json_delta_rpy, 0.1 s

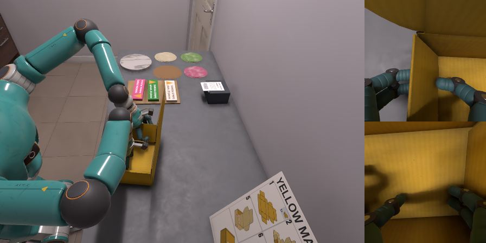R 469 -67 819, 1 -1 -100, -32 -95 0, 73, tips 0 -43 145, 12 47 146, -12 47 146. L 566 47 829, 43 -15 -89, -31 -95 1, 31, tips 0 25 128, 12 -24 129, -12 -24 129. Base. Camera 495 -587 1537, 23 68 -69, 97 -25 8

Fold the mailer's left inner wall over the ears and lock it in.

{"left": {"position": {"x": 0.7, "y": 0.7, "z": -0.3}, "rotation": {"roll": -0.4, "pitch": -0.2, "yaw": -0.1}, "grip": 0.11, "index": {"index_x": 0.0, "index_y": 2.1, "index_z": -0.2}, "middle": {"middle_x": 0.0, "middle_y": 2.6, "middle_z": -0.1}}}
